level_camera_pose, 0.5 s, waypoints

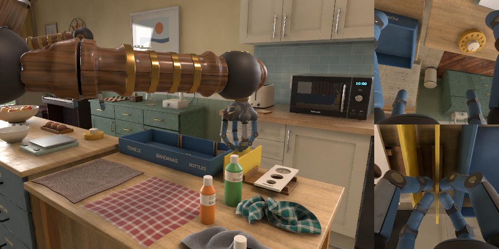R 199 321 1006, 0 100 0, -13 0 99, 23, tips 0 -23 176, 20 0 175, 0 20 175, -20 0 175. L -412 168 1272, 10 97 24, -92 18 -36, 195, tips 0 110 179, 110 0 179, 0 -110 179, -110 0 179. Base. Camera 437, 0 23 97, 100 0 0
R550580501500600500487500599023t500500500i500500500m500500500r500500500 L397542568510597524408518464195t500500500i500500500m500500500r500500500 B500500500

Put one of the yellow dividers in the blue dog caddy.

R550585502500600500487500599032t500498502i507500504m500507504r492500504
